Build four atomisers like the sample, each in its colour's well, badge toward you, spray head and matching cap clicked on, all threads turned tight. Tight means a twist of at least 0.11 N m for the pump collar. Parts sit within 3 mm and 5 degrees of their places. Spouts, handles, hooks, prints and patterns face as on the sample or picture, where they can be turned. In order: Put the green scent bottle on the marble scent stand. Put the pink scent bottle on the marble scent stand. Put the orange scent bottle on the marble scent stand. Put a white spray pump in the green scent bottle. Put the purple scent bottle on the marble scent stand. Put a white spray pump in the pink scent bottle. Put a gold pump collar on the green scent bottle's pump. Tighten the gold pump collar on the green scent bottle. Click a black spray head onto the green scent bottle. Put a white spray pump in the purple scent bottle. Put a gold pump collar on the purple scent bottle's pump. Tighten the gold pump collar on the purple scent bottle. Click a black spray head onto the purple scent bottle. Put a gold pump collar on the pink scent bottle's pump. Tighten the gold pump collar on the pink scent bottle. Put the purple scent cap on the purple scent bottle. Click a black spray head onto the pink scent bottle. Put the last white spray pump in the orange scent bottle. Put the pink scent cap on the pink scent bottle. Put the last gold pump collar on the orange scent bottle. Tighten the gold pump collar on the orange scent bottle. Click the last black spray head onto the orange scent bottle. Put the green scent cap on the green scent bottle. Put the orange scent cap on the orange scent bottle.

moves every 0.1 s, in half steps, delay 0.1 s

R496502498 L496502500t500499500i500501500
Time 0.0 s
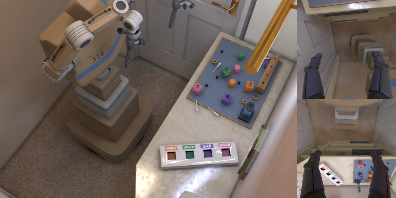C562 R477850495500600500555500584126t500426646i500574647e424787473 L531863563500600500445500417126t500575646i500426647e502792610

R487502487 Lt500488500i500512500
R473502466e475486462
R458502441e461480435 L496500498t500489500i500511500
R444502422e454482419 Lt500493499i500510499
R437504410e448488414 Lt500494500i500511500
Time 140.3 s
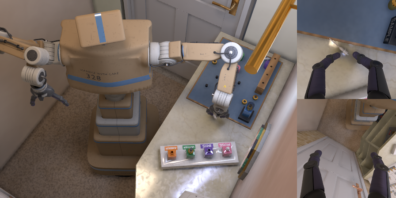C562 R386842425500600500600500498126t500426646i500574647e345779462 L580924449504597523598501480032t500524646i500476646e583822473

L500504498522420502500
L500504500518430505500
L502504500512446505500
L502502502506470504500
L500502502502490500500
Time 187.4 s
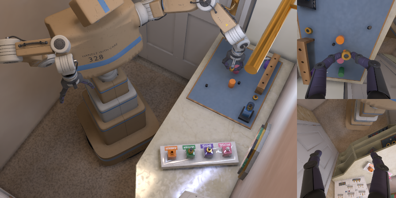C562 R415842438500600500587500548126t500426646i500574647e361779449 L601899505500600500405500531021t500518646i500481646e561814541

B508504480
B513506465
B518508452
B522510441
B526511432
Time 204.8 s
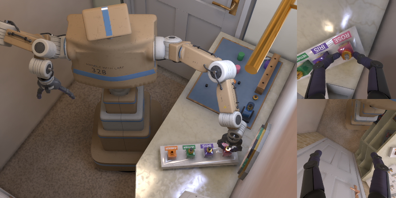C562 R392842434500600500600500498126t500426646i500574647e351779471 L587912398500600500597499477032t500525646i500476647e569816447

L498500502500386500500
L498500502500384500500
L498500502498386500500
L500502504498388500500
L498500502500404500500
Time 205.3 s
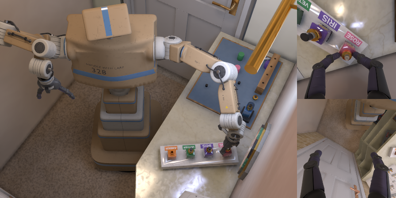C562 R392842434500600500600500498126t500426646i500574647e351779471 L587912398501600499569500572032t500525646i500476647e572820448

L498500502500422502500
L498500502500454500500
L498502502500484500500
hold
L498500502
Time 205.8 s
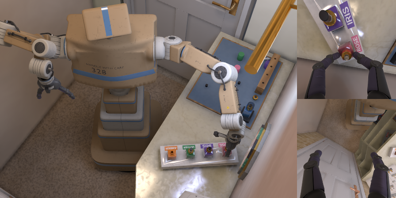C562 R392842434500600500600500498126t500426646i500574647e351779471 L587912398500600500528500596032t500525646i500476647e573822448

Lt500494500i500505500
L498500504500502500500
L500500504500506500500i500505500
Lt500499500i500505500
Lt500495498i500506498
Lt500488495i500517493
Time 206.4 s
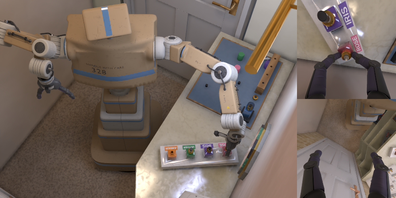C562 R392842434500600500600500498126t500426646i500574647e351779471 L587912398500600500531500595024t500520647i500479647e573822448

L498502502500504500500t500481492i500526488
L498500502500530500500t500480491i500528487
L498500502500562500500
L496500502498588500500
L498500502498606500500t500481492
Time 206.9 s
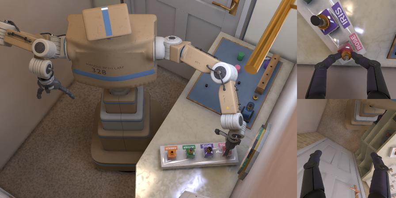C562 R392842434500600500600500498126t500426646i500574647e351779471 L587912398500600500551500586020t500518645i500482646e572822448

L498500502500610498500
L498500502500612498500
L498500502500612500500
L498500502500612500500
L498500502500614500500
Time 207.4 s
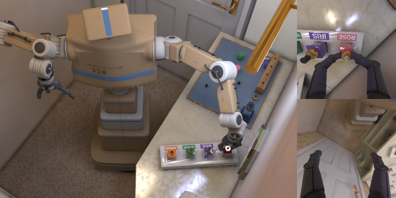C562 R392842434500600500600500498126t500426646i500574647e351779471 L587912398500600500600500503020t500518645i500482646e570817447

L498500502500608498500
L498500502500596498500
L498500502500578500500
L498500502500544500500
hold
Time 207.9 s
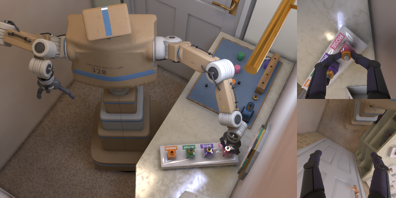C562 R392842434500600500600500498126t500426646i500574647e351779471 L587912398500600500564500423020t500518645i500481646e566813446

hold
hold
L496500502498518500500
L496500502500532500500
L498500502500526500500
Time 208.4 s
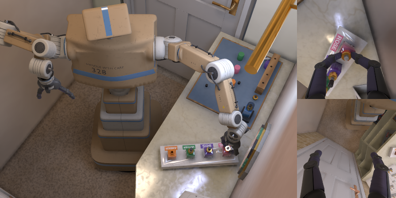C562 R392842434500600500600500498126t500426646i500574647e351779471 L587912398500600500554499416020t500518645i500481646e566813446

hold
hold
hold
L498500502500512500500
L498500502500522500500
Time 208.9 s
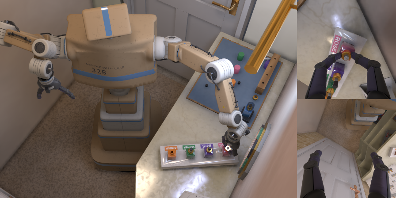C562 R392842434500600500600500498126t500426646i500574647e351779471 L587912398500600500544500410020t500518645i500482646e566812446

L498500502500516500500
hold
hold
L498498504t500490497i500514495
L498492504t500501500i500501500
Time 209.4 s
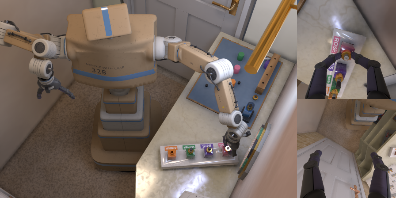C562 R392842434500600500600500498126t500426646i500574647e351779471 L587912398500600500535500406020t500518645i500482646e565812445

L498474504t500502500i500498500
L500454504t500504500i500496500
L503446510500498500500t500510500i500490500
L507448518500492500500t500515500i500485500e510478525
L523446540498478504500i500487500e525474546
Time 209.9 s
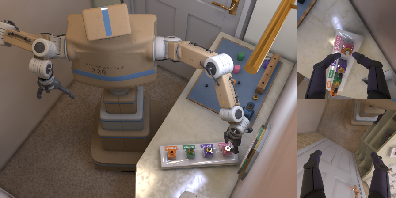C562 R392842434500600500600500498126t500426646i500574647e351778471 L588903399500600500537500407034t500526646i500475647e564807448

L541446563496462506500t500507500
L557458588495448508500
L564476604493438511500t500501500
L568490613493428511500
L568500613491424509500
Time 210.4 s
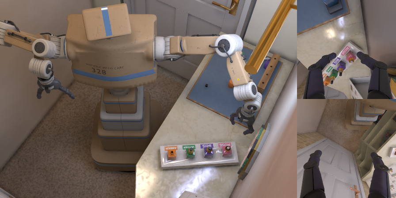C562 R392842434500600500600500498126t500426646i500574647e351779471 L601892419494600492572499431054t500536646i500465646e576801470

L569502615488420507500
L566502613488418505500
L566502613488416503500
L567504615486414501500
L567502615486414497500
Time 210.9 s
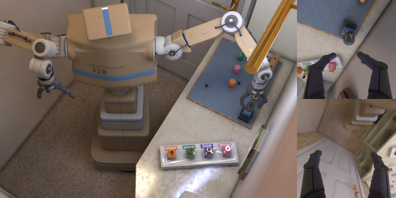C562 R392842434500600500600500498126t500426646i500574647e351779471 L619892448500597477600500499054t500536646i500465646e585808503

L569502615486416495500
L566504611488422495500
L566510609489426493500
L562524602491434493500
L555540594493442492500
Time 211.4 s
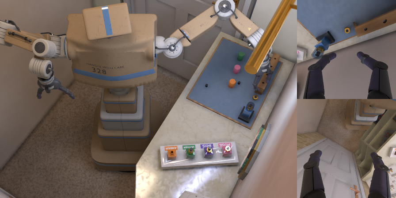C562 R392842434500600500600500498126t500426646i500574647e351779471 L638894478523593473575500566054t500536646i500465646e579812528

L539552569495454492500e498526522
L525556542498470494500e503520508
L512554521500484496500
L505546508
L500528504
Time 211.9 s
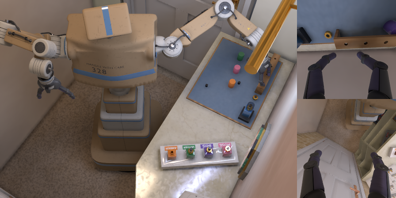C562 R392842434500600500600500498126t500426646i500574647e351779471 L646907492535591479551500586054t500536646i500465646e579819533

hold
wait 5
L498500500
hold
hold
hold
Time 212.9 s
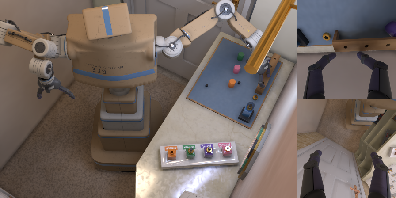C562 R392842434500600500600500498126t500426646i500574647e351779471 L646909492535591479552500586054t500536646i500465646e580821533

B496502502
B486506509
L500502504 B473511518
B463515525
B461517526
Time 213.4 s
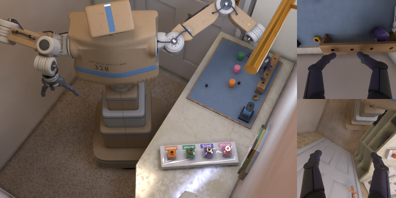C562 R397843439500600500600500501126t500426646i500574647e354779474 L650909506536591481548500588054t500536646i500465646e581821542

B467515522
B477510515
hold
hold
hold
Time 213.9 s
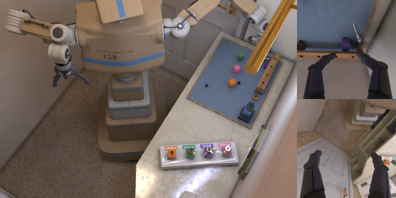C562 R407842450500600500600500507126t500426646i500574647e362779482 L655909530537591482544500590054t500536646i500465646e585821565

hold
hold
hold
hold
hold
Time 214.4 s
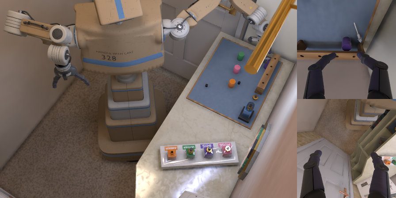C562 R407842449500600500600500507126t500426646i500574647e363779482 L655909530537591482544500590054t500536646i500465646e585821564

L498514500
L498528502
L498534502
L496530502
L496518500
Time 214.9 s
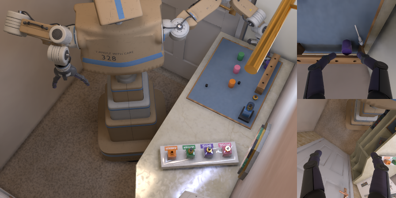C562 R407842449500600500600500507126t500426646i500574647e363779482 L655915530537591482544500590054t500536646i500465646e586824564

hold
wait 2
L498502502
hold
L500508500t500495500i500505500
L506518500
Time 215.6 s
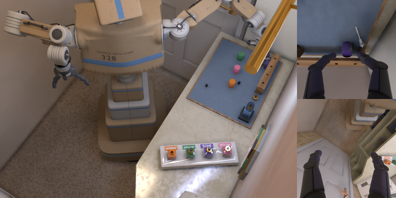C562 R407842449500600500600500507126t500426646i500574647e363779482 L655916530537591482544500590054t500536646i500465646e586825564

L512530497t500495500
L516542495t500495500i500505500
L514540493t500495500i500505500
L510530495t500495500i500505500
L504516498t500495500i500505500
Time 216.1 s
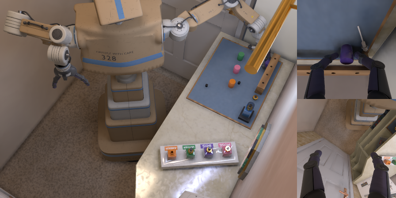C562 R407842449500600500600500507126t500426646i500574647e363779482 L658925528536591482544500590039t500528646i500472647e590830560

L500506500t500495500i500505500
L498502502t500495500i500505500
Lt500499500i500501500
L492498505t500497499i500506498
L481496511t500494498i500511497
L473492514t500491497i500514496
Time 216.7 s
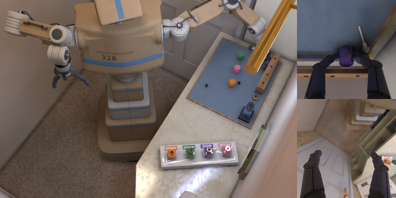C562 R407842449500600500600500507126t500426646i500574647e363779482 L658926528537591482544500590031t500523646i500476647e590831560

L467492512i500512496
L466492506t500491497i500513496
L468488498
L468492496
L464502497
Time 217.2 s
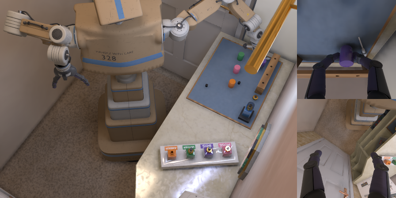C562 R407842449500600500600500507126t500426646i500574647e363779482 L651924530537591482543500590029t500523646i500477646e586828565

L472510498
L484514499
L494516502
L498512502
hold
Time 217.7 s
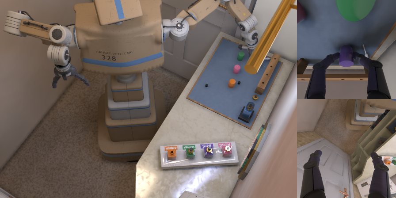C562 R407842449500600500600500507126t500426646i500574647e363779482 L645926529537591482544500590029t500523646i500477646e584828567

L498502500
hold
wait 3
L498502504
hold
hold
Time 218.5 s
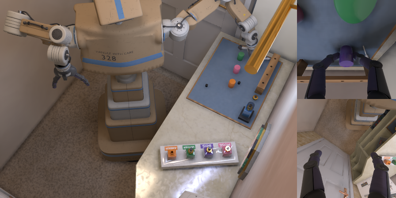C562 R407842449500600500600500507126t500426646i500574647e363779482 L645927530537591482544500590029t500523646i500477646e584828567

hold
L500500500t500495499i500507499
L500494500t500501500i500501500
L498476500t500502500i500498500
L498460502t500504500i500496500
L498462502502504504500t500510500i500489500
L500470502507512512500t500512500i500489500
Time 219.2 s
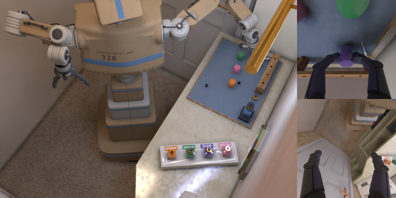C562 R407842449500600500600500507126t500426646i500574647e363779482 L646922530537591482544500590034t500525646i500475647e583825568

L504480500518530527500t500509500
L506488500529544540500t500504500i500496500
L504492498531546540500
L500496496526538532500
L496498498515522519500
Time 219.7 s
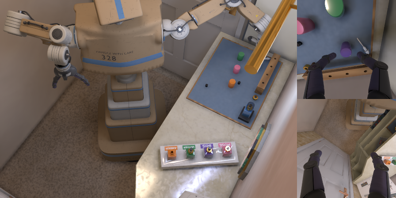C562 R407842449500600500600500507126t500426646i500574647e363779482 L646917530509599493567499574055t500536646i500465647e593820550

hold
hold
R498502504
L500504502t500495500i500505500
L502512500
